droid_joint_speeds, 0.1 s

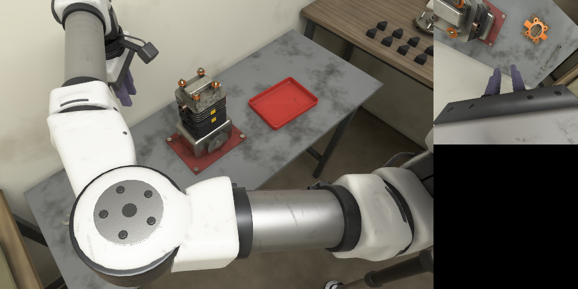R joints -65 102 86 89 78 93 111, 763 179 1012, 1 0 -100, -69 72 -1, 22. Torso joints 646. Base. Camera 305 288 1458, 45 -32 -84, -63 -77 -4

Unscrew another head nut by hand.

[0.29, -0.05, -0.05, 0.22, -0.01, -0.01, 0.39, 0.80, 0.000, 0.000, 0.000, 0.00]
